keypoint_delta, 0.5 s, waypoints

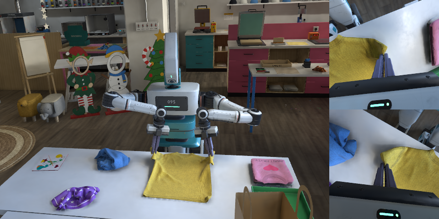R -101 888 1639, -21 98 -4, 96 21 18, 4. L 235 890 1583, 19 98 -8, 90 -21 -37, 4. Base. Camera 1725, -1 35 94, 100 4 0

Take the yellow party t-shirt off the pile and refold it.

R523487502476492495483499496 L478487507524491491517498494 B500500500
